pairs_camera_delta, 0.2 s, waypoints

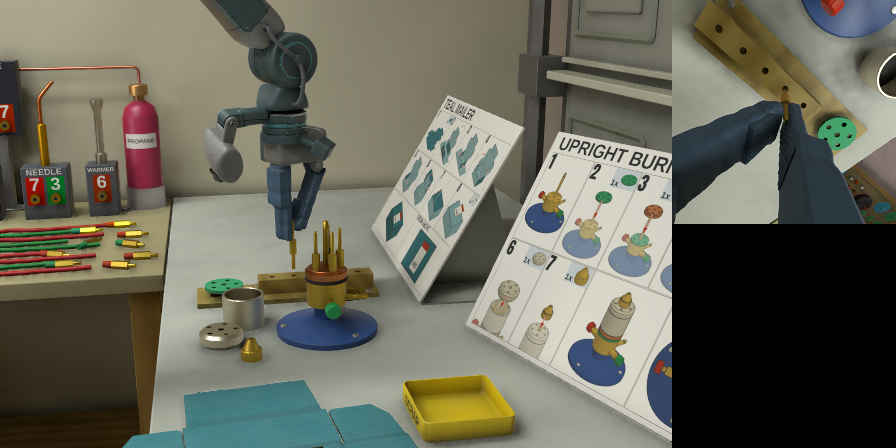R -71 9 1219, 1 96 27, -81 17 -56, 3. Base. Camera 427, -1 -96 -26

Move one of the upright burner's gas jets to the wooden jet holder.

position x=+0 y=+16 z=+4 rotation rx=-0.1 ry=-2.8 rz=-0.7 grip=-3 | base forward=+0 left=+0 turn_left=+0.0
